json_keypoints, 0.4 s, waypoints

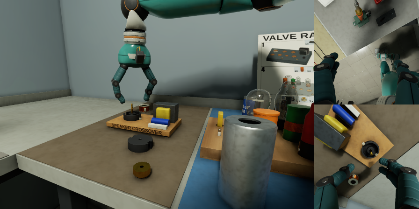R 585 -256 76, 12 -2 -99, 25 97 1, 57, tips 0 -37 145, 12 37 147, -12 36 147. L 342 360 294, 0 0 -100, 0 -100 0, 126, tips 0 75 145, 12 -74 147, -12 -74 147. Base. Head -34 12. Camera 168 -53 149, 81 -55 -21, -57 -82 0
{"right": {"points": [569.9, -254.0, 195.1, 575.2, -293.2, 75.4, 594.1, -218.7, 76.6], "thumb": [0.0, -37.5, 145.4], "index": [11.5, 36.6, 146.7], "middle": [-11.5, 36.5, 146.7]}, "left": {"points": [342.0, 360.4, 413.5, 342.3, 287.4, 293.5, 342.1, 433.5, 293.5], "thumb": [0.0, 75.1, 145.4], "index": [11.5, -74.1, 146.5], "middle": [-11.5, -74.1, 146.5]}, "base": [0.0, 0.0, 0.000], "head": [-0.601, 0.210]}

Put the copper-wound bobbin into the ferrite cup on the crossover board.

{"right": {"points": [648.6, -319.8, 194.1, 641.5, -356.2, 73.6, 668.9, -283.4, 75.1], "thumb": [0.0, -37.9, 145.5], "index": [11.5, 37.1, 146.7], "middle": [-11.5, 36.8, 146.7]}, "left": {"points": [342.2, 360.3, 413.4, 342.4, 287.4, 293.4, 342.2, 433.5, 293.5]}, "base": [-0.1, 0.0, 0.000]}
